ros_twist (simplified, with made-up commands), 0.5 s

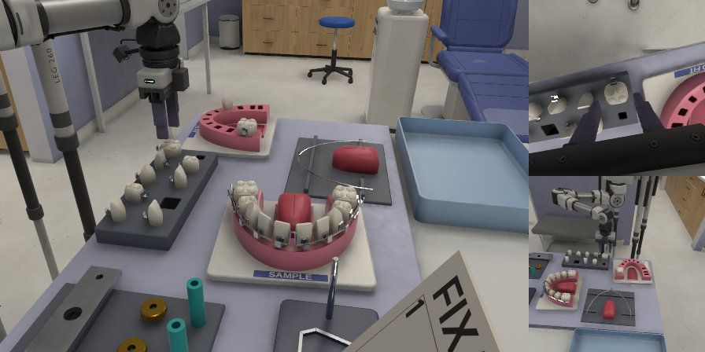R 566 89 90, 0 0 -100, -36 93 0, 49. Base. Camera 1114 -470 414, -44 75 -49, 86 51 1

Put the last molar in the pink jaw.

twist: {linear: {x: 0.000, y: -0.001, z: -0.064}, angular: {x: 0.00, y: 0.00, z: -0.02}}
gripper: {position: 0.049}
cmd_vel: {linear: {x: 0.000, y: 0.000}, angular: {z: 0.000}}
